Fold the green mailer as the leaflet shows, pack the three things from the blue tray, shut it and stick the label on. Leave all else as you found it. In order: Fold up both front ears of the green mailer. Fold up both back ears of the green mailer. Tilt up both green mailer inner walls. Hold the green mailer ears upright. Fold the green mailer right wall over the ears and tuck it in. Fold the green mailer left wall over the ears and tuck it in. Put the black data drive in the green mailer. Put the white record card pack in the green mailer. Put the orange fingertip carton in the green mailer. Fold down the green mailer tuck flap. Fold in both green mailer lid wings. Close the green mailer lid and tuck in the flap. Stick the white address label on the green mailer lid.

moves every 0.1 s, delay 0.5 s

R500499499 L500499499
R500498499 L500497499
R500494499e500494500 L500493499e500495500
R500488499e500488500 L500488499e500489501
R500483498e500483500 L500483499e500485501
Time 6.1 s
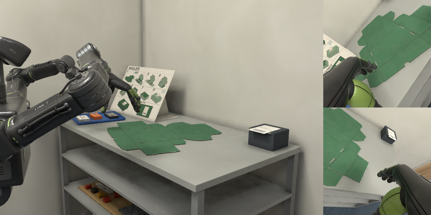C512 R465565549500600500596500528096t515488623i521606624m504606625r487607622l472604602e456536469 L423581627500600499404499473096t515512623i521394624m504394625r487393622l472396602e332551651

R500479498e500481500 L500479499e500481500
R500474499e499478501 L500474499e500476499
R500474499e499477501 L500473498e500475499
R500476499e499477501 L500475499e500477499
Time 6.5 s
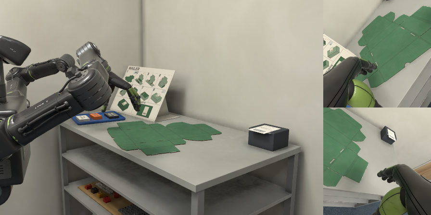C512 R465564549500600500596500528096t515488623i521606624m504606625r487607622l472604602e456535469 L423579627500600499404499473096t515512623i521394624m504394625r487393622l472396602e332550650

R500479499e500479501 L500479499e500481500
R500480499e500480501 L500480499e500481501
R500479499e500480500 L500479499e500481501
R500478499e500479500 L500478499e500480500
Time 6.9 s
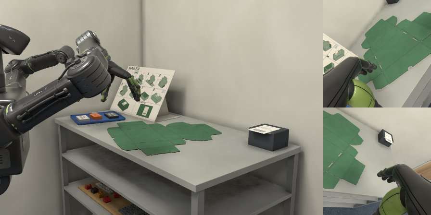C512 R465554549500600500596500528096t515488623i521606624m504606625r487607622l472604602e456527469 L423569627500600499404499473096t515512623i521394624m504394625r487393622l472396602e332541650

R499479499e500480500 L500479498e500481501
R499479499e500480500 L500479498e500480500
R499481498e500481500 L499480499e500482500
R500480498e500481500 L499479499e500482500
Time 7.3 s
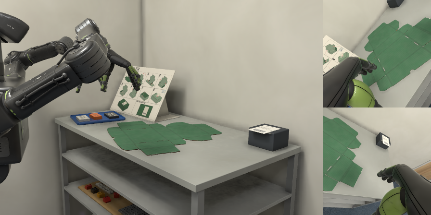C512 R465544549500600500596500528096t515488623i521606624m504606625r487607622l472604602e456517469 L423560627500600499404499473096t515512623i521394624m504394625r487393622l472396602e332531650

R500481499e500481500 L500481499e500482501
R500479499e500480501 L500480499e500481500
R499480499e500480501 L500479498e500481501
R499479498e500480500 L499478498e500480500
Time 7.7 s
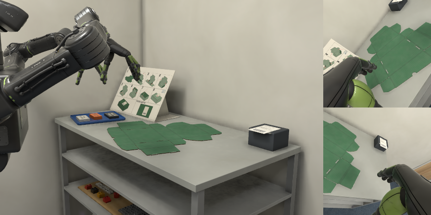C512 R465535549500600500596500528096t515488623i521606624m504606625r487607622l472604602e456508469 L423551627500600499404499473096t515512623i521394624m504394625r487393622l472396602e332522650

R499479498e500480500 L499479499e500481500
R499480498e500480501 L499480499e500482501
R499482499e501481500 L500482498e501483502
R500486499e502483500 L500485498e501486503
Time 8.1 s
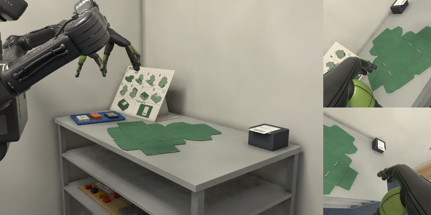C512 R465527549500600500596500528096t515488623i521606624m504606625r487607622l472604602e456500469 L423542627500600499404499473096t515512623i521394624m504394625r487393622l472396602e332514650

R500491498e501489500 L499490499
R499496498
hold
hold
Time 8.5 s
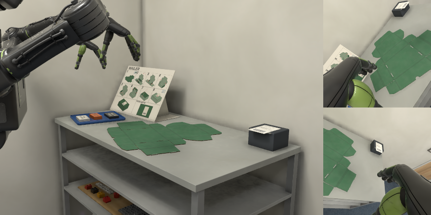C512 R465518549500600500596500528096t515488623i521606624m504606625r487607622l472604602e456491469 L423534627500600499404499473096t515512623i521394624m504394625r487393622l472396602e332505650

hold
hold
B502501501
B509504508
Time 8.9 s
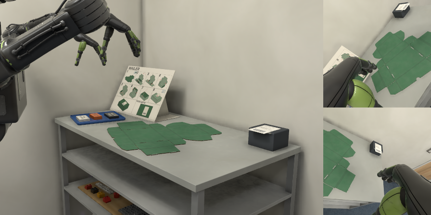C512 R466516549500600500596500528096t515488623i521606624m504606625r487607622l472604602e456486469 L423531627499600499404499473096t515512623i521394624m504394625r487393622l472396602e332501651

B521509519
B534514530
B543518537
B549521541
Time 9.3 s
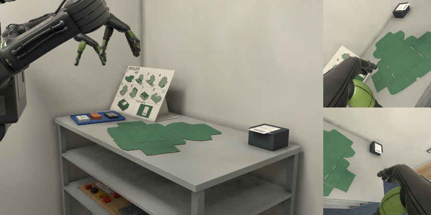C512 R465516549500600500596500528096t515488623i521606624m504606625r487607622l472604602e456486469 L423531627500600499404499473096t515512623i521394624m504394625r487393622l472396602e332501651

B547521540
B541518537
B532514529
B521509518
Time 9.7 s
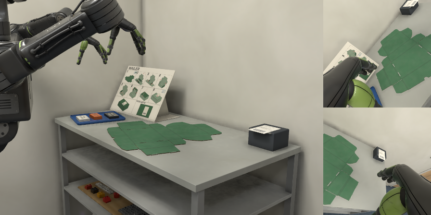C512 R471515563500600500594500534096t515488623i521606624m504606625r487607622l472604602e466486480 L424530638500600499406500466096t515512623i521394624m504394625r487393622l472396602e332501655

L497497495 B508504507
hold
hold
hold
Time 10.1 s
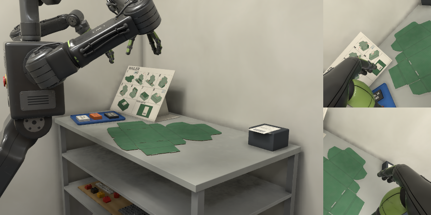C512 R484516591499600500589501545096t515488623i521606624m504606625r487607622l472604602e487486507 L428531659499600499410499456096t515512623i521394624m504394625r487393622l472396602e333501665

hold
hold
hold
hold
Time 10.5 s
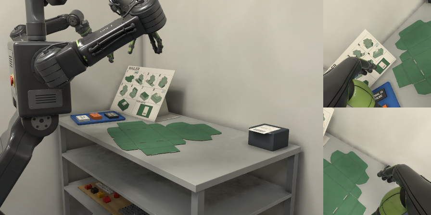C512 R484515595500600500588500547096t515488623i521606624m504606625r487607622l472604602e492486514 L427530662500600499411500454096t515512623i521394624m504394625r487393622l472396602e333501667

hold
hold
hold
Ri499500500m500491500r500498500
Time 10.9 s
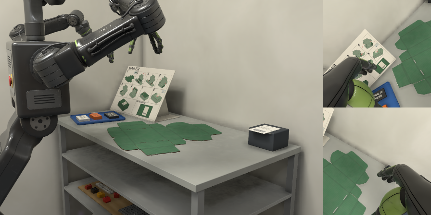C512 R485516595500600500588500547096t515488623i521606624m504606625r487607622l472604602e491486515 L428531663500600499411499454096t515512623i521394624m504394625r487393622l472396602e333501667

R500500500i497500500m500470494r500475500l501490505
Ri495500500m501447474r501445484l504460505
Ri495500500m502450453r502441459l507438483
Rm502471457r502463446l506449456
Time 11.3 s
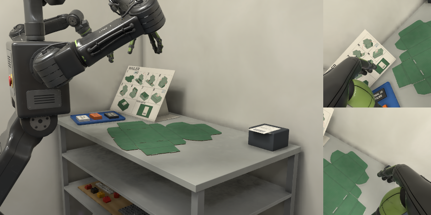C512 R484515595500600500588500547096t515488623i521606624m504606625r487607622l472604602e492486515 L427531662500600499411499454096t515512623i521394624m504394625r487393622l472396602e333501667

Rr501488463l503476456
Rr501499485l500498474
Rr501500496l500500494 L500499499
Rl501500498
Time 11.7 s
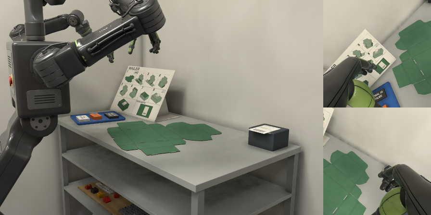C512 R484516595500600500588500547080t515488623i517605624m505561609r488564614l474576610e492486515 L428531663500600499411499454096t515512623i521394624m504394625r487393622l472396602e333501667

R499500499l501500498
R496502499501499503500
R492505501502498506500
R488509503503498510500e503506500
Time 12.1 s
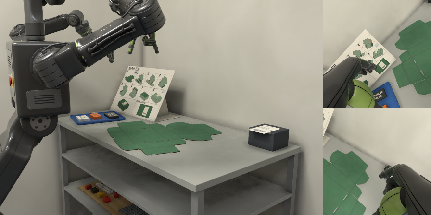C512 R484516595500600500588500547072t515488623i515605624m506544575r490540568l478539562e492486515 L428531663500600499411499454096t515512623i521394624m504394625r487393622l472396602e333501667

R482513505504497515500e504507499
R477514507505497519500e506511499
R471514507506497523500e507515499
R466513507506497527500e508518497
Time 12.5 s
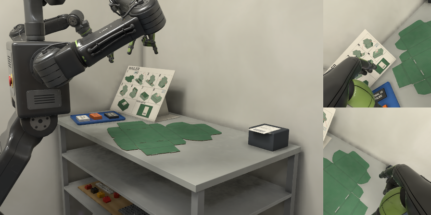C512 R483516595497600501588502548072t515488623i515605624m506544575r491540566l479539560e492487515 L428531663500600499411499454096t515512623i521394624m504394625r487393622l472396602e333501667

R461509507507498531500e508519497
R457503506507500535500e509522496
R456495506507502540500e509525495
R459487505507504544500e509529494
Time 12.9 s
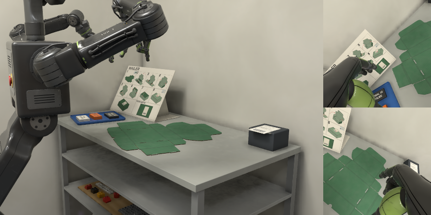C512 R474522599473596506583520552072t515488623i515605624m506544575r491540566l479539560e494490514 L428531663500600499411499454096t515512623i521394624m504394625r487393622l472396602e333501667

R463477504506506548500e508530492
R471468504503508551500e507530492
R483462505501510554500e506533491
R497458507499512556500e505534489
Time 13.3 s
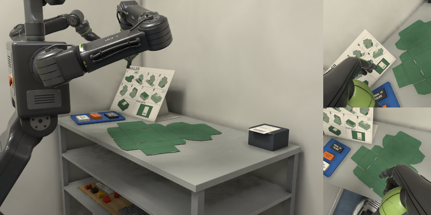C512 R455525603431571514565551556072t515488623i515605624m506544575r491540566l479539560e497499513 L428531663500600499411499454096t515512623i521394624m504394625r487393622l472396602e333501667

R515458508495514558500e503535489
R532463509492516560500e501534488
R547474510489516561500e499536487
R559488511486516561500e498535485
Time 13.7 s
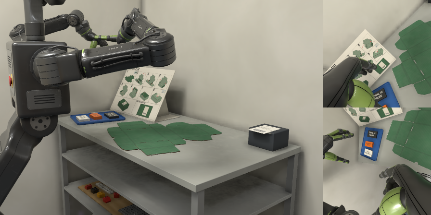C512 R439511606404507527521580556072t515488623i515605624m506544575r491540566l479539560e501511510 L428531663500600499411499454096t515512623i521394624m504394625r487393622l472396602e333501667

R567505510484517561500e496535485
R570525508481517561500e494535484
R568543505479515560500
R561561500478514558500
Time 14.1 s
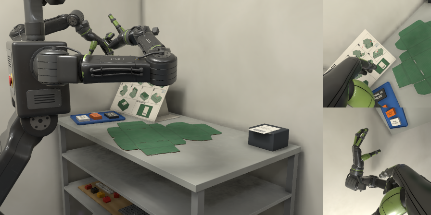C512 R449492612440437549461577551072t515488623i515605624m506544575r491540566l479539560e502525505 L428531663500600499411499454096t515512623i521394624m504394625r487393622l472396602e333501667

R550575495476514556500e490528483
R536584489475513553500e489526484
R520587483475511550500e488525485
R506586476474510547500e488521484
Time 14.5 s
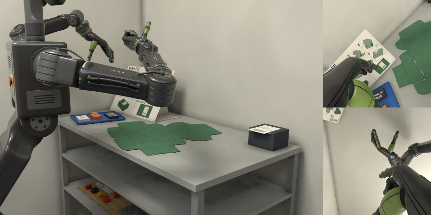C512 R482498617521435573421533551072t515488623i515605624m506544575r491540566l479539560e501539499 L428531663500600499411499454096t515512623i521394624m504394625r487393622l472396602e333501667

R493583472474508544500e489517485
R483575468475507541500e489515486
R475566466476506537500e489513487
R470556465478505533500e490511488
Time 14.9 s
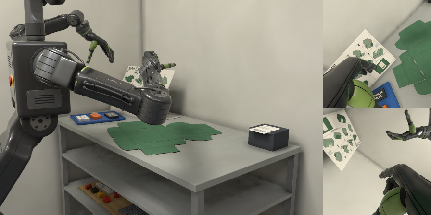C512 R503535615565502576425487565072t515488623i515605624m506544575r491540566l479539560e496551491 L428531663500600499411499454096t515512623i521394624m504394625r487393622l472396602e333501667

R468546467480503529500e491509489
R468536468481502526500e492507491
R470527471483501522500e493506493
R474520475486500518500e494506494
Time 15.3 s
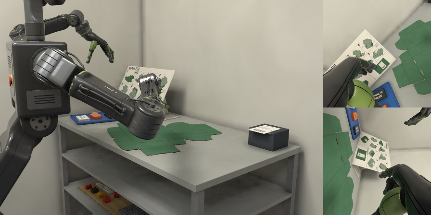C512 R498573601549568554448473581072t515488623i515605624m506544575r491540566l479539560e491559484 L428531663500600499411499454096t515512623i521394624m504394625r487393622l472396602e333501667

R478514479489500514500e496504495
R484509484492500510500e497502496
R490506489495500506500
R495502495498500503500
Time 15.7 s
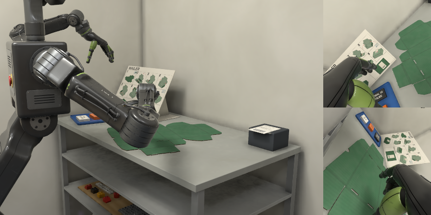C512 R483593586516595527463480591072t515488623i515605624m506544575r491540566l479539560e487564479 L428531663500600499411499454096t515512623i521394624m504394625r487393622l472396602e333501667

hold
hold
R500499499
hold
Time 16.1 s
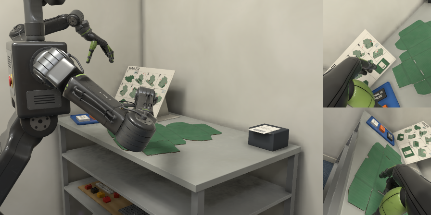C512 R474599577498599513466487593072t515488623i515605624m506544575r491540566l479539560e485566476 L428531663500600499411499454096t515512623i521394624m504394625r487393622l472396602e333501667

hold
hold
R500498498
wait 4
Li499500500m500513500r500505501
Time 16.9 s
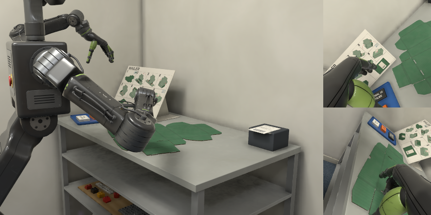C512 R473599577496599512466488593072t515488623i515605624m506544575r491540566l479539560e484566476 L428531663500600499411499454096t515512623i521394624m504394625r487393622l472396602e333501667

Li497500500m500539491r500528499l501515506
Li495500500m501556468r501560478l505546502
Li495500500m502546454r502558452l507563477
Lm502522460r504533448l506547454
Ll503518458
Ll500500480
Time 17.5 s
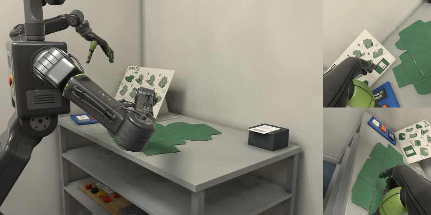C512 R473599577496599512466488593072t515488623i515605624m506544575r491540566l479539560e484565475 L428531663500600499411499454096t515512623i521394624m504397625r487394622l472396602e333501667

Ll501500496
Lr500500499l501500498
L499500499
L499502501499502501500l500499498
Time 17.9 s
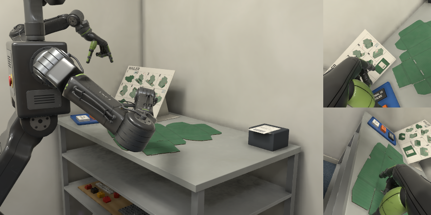C512 R473599577496599512466488593072t515488623i515605624m506544575r491540566l479539560e484565475 L428531663500600499411499454072t515512623i515395624m506456581r490460578l478461582e333501667

L499505503499505502500
L498509506499507503500e500509503
L498513508498509504500e500512504
L498516509497511504500e502516505
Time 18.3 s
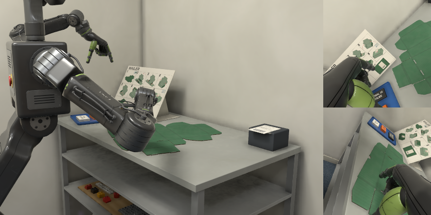C512 R473599577496599512466488593072t515488623i515605624m506544575r491540566l479539560e484565475 L428531663500600499411499454072t515512623i515395624m506456574r490460567l479462561e333501667

L499520509497514504500e502519506
L499524509497517504500e504523507
L501528509496520503500e508526508
L503532507496523502500e509528508
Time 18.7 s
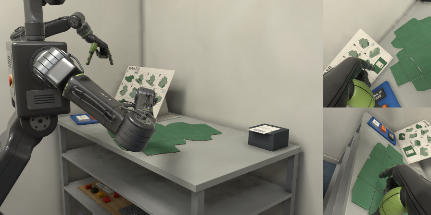C512 R473599577496599512466488593072t515488623i515605624m506544575r491540566l479539560e484565475 L427534665496600497408495461072t515512623i515395624m506456574r490460566l479461560e333504668

L504536505496525501500e512527507
L506538502496526500500e513530508
L508539499496527499500e515530507
L511540495497528497500e518526506
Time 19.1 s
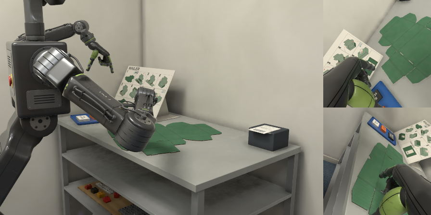C512 R473599577496599512466488593072t515488623i515605624m506544575r491540566l479539560e484565475 L426544669489599494402488484072t515512623i515395624m506456574r490460566l479461560e335513671

L513541492497529495500e520525505
L513540489497529494500e521523504
L513537487497527493500e520523502
L513535486498526492500e522520502
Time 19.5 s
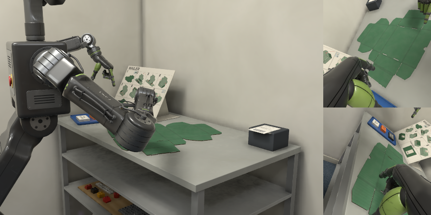C512 R473599577496599512466488593072t515488623i515605624m506544575r491540566l479539560e484565475 L429561671485599491403488522072t515512623i515395624m506456574r490460566l479461560e340526674

L513533485498524492500e521518501
R499499499 L513528484498521492500e520514501
L511524485498519493500e518512500
L509520487499516493500e515512499
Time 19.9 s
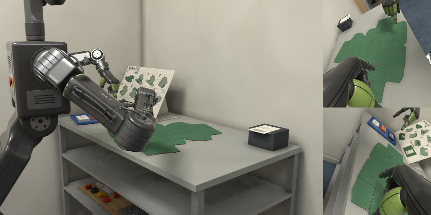C512 R473599577496599512466488593072t515488623i515605624m506544575r491540566l479539560e484565475 L435579667489599492421496562072t515512623i515395624m506456574r490460566l479461560e348537677

L507516488499513494500e512508499
L505512490499510496500e510504500
L503506494500506497500e507503500
L501502496500503498500
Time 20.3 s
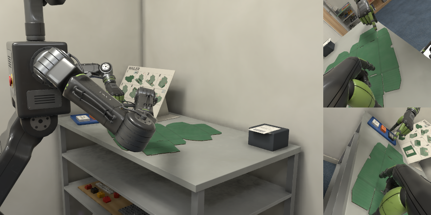C512 R473599577496599512466488593072t515488623i515605624m506544575r491540566l479539560e484565475 L441593661498600490447507585072t515512623i515395624m506456574r490460566l479461560e357545677

L500500498
hold
hold
hold
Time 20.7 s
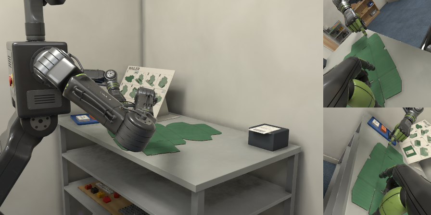C512 R473599577496599512466488593072t515488623i515605624m506544575r491540566l479539560e484565475 L444600657503599488465512593072t515512623i515395624m506456574r490460566l479461560e363548677

hold
L499498498
hold
hold
L499498499
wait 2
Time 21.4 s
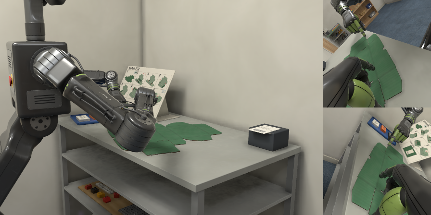C512 R473599577496599512466488593072t515488623i515605624m506544575r491540566l479539560e484565475 L444601656504599488466513593072t515512623i515395624m506456574r490460566l479461560e364549677

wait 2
R499501499t500503501i500498501 L500500498t500497501i500502501
R499503499t500505501i500495501 L500502498t500495501i500505501
R499503499 L499503498
R499503499t500506502i500489502m500500499 L499502499t500495501i500509502r500500499l500500499
R499503499t500503500i500497500m500499500 L499502499t500486503i500517503m500500497r500500497l500500498
R499503499t500508501i500492501m500500499r500500499l500501499 L499503498t500496500i500503500m500501500r500501500l501500500
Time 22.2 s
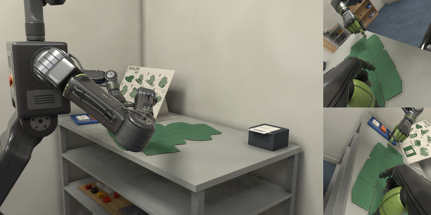C512 R473599577496599512466488593072t515488623i515605624m506544575r491540566l479539560e484565475 L444600656504599488466513593072t515512623i515395624m506456574r490460566l479461560e363549677

R499503499t500503500i500500499m500500501r499500500l500501500 L499503498t500493501i500505501m500500499r500500499l501500499
R499504499t500505501i500494501m500500499 L499502499t500503498i500496498m500500501r500500502l500500501
R499503499t500515501i501483501m500500497r500500498l500500498 L499502499t500500499i500500499
R499503499t500502499i500497499m500499500r501500500l500499500 L499503498t500500499m500500501r500500501
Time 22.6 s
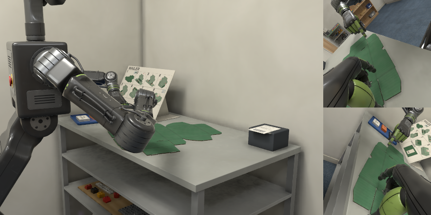C512 R473601577496599512466488593061t515494625i515596626m506544574r491540566l479539560e484566475 L444602656504599488466513593061t515506624i515403626m506456574r490460566l478461560e363549677

R499503499m500500501r500500501 L499503498t500497500i500502499
R498503499t500496498i500505494m500500502l500500501 L499502499t500496500i500504500
R498503499t500502496i500500495 L499502499t500484500i501516500m500500498r500499498l501500498
R499503499t500509498i500494499r500500499 L499502499t500498498i500505492m500500501r500499500l501500500
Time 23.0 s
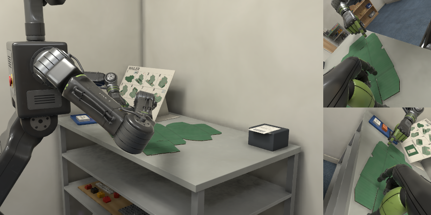C512 R472603577496599512466488593052t515500625i515591626m506544574r490540566l479540560e483567475 L444603656504599488466513593052t515500625i515409626m506456573r490460566l479461559e363550677

R499503499t501517500i501485499m500500497r500500497l500500498 L499502499t500498492m500500501r500500501
R499503499t500500497i500496492m500500501r500499500l501500500 L499502499i499496492m500500501l500500501
R499503499t499497493i499502492m500500501r500500501 L499502498t499499493i499501493
R499503499t499497489i499505492 L499503498t499495491i500504493
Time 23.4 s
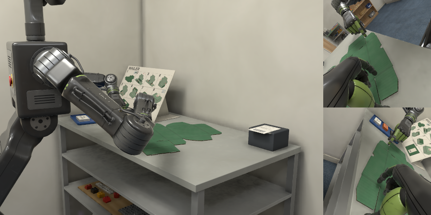C512 R472605577496599512466488593047t515503624i516587622m506543574r490540566l479539560e483567475 L444605655504599488466513593047t515496625i515411625m506457574r490460566l478461560e363550676

R499503499i500499493 L499503498t500494491i501504492
R499503498t501505491i501496494 L499502499t501495492i501504495
R499503498t501505494i501496497 L499502499t501496496i501504498
R499504499i501496499 L499503498t501495498
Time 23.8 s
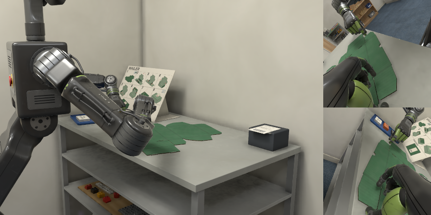C512 R472606577496599512466488593032t516513621i516578617m506543574r490540565l479539559e482568475 L443606655504599488466513593039t515491618i515417616m506457574r490460566l479461560e363551676

R499507500t500504498 L499506498t501494499i501505499m500500499r500500499l500500499
R499510500t500505499i500495499m500500499r500500499l500500499 L500509498t500498500i500501500m499500500l501500500
R499513500t500502500i500499500m500500499r500500499l499500500 L500512498t500497499i500504499m500500499l500500499
R499514500m500501500r500500501l500500501 L500514498t500501500i500499500m500500501l500500501
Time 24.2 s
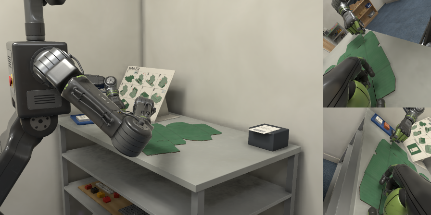C512 R471608577496599512466488593031t516514609i516578608m506543574r490540566l479539559e482569475 L443608655504599488466513593030t516485608i516423608m506456574r490460566l479461560e363551676

R499509500t502499500m500500501r500500501l500500501 L500509498
Rt501499501 Lr500500501
hold
Lt501502501
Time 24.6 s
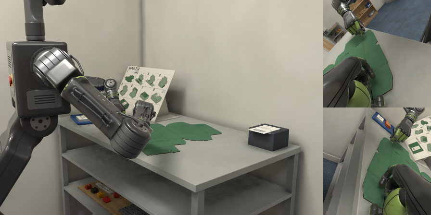C512 R471612577496599512466488593023t516520606i517573607m506543574r490540566l479539559e481570475 L443612655504599488466513593023t516480607i517427607m506456574r490460566l479461559e363553676

R499507500 Ll500500499
R498503502t502497502 L501502497
R497499505 L502500494
R496499507 L502500493
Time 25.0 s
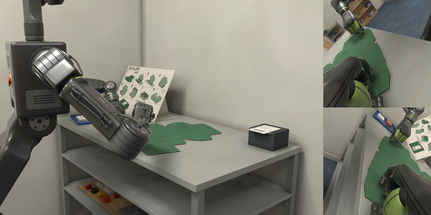C512 R471613577497599512466488593023t516521605i517574608m506544575r490540566l478539560e480571476 L443614654505599489466512593023t516480606i517426607m506456575r490460566l478461560e364554675

R497499505t501499501 L501500494t500501501
R497500504 L501500493
R497500504 L501500492
R500500501501498501500t500503500 L502501489499499500500t500498500
